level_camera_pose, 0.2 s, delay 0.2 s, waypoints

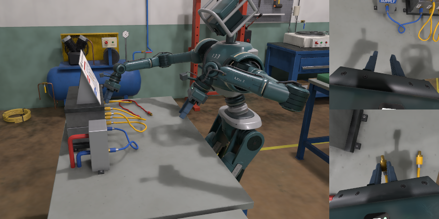R -347 608 1710, -38 87 -31, -62 0 78, 16. L 75 447 1114, -51 86 1, 2 0 100, 36. Base. Camera 1517, 0 36 93, 100 -1 0
R413652678462587469438500578016 L519612529449586501502500600036 B500500500

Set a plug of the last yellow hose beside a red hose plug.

R421649674470587461421500561008
